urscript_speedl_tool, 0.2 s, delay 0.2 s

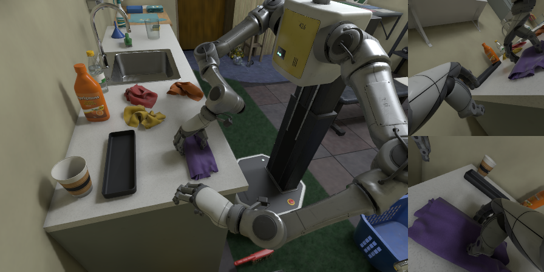R -29 572 572, 0 100 -1, -97 0 -25, 63, tips 12 12 134, 25 90 135, 6 91 135, -12 92 132. L -23 548 329, -53 79 31, 68 62 -39, 50, tips 13 -18 134, 25 -84 136, 7 -83 135, -11 -84 131. Base. Camera 1505, 2 66 75, 100 -3 0

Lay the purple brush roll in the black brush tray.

speedl(in_tool([-0.004, -0.001, 0.007, 0.00, 0.00, 0.00]), a=5) # right
rq_move(100) # right
set_thumb([0.000, 0.000, 0.000]) # right
set_index([0.000, 0.000, 0.000]) # right
set_middle([0.000, 0.000, 0.000]) # right
set_ring([0.000, 0.000, 0.000]) # right
speedl(in_tool([0.000, 0.000, 0.000, 0.00, 0.00, 0.00]), a=5) # left
rq_move(133) # left
set_thumb([0.000, 0.000, 0.000]) # left
set_index([0.000, 0.000, 0.000]) # left
set_middle([0.000, 0.000, 0.000]) # left
set_ring([0.000, 0.000, 0.000]) # left
set_base([0.000, 0.000, 0.00])
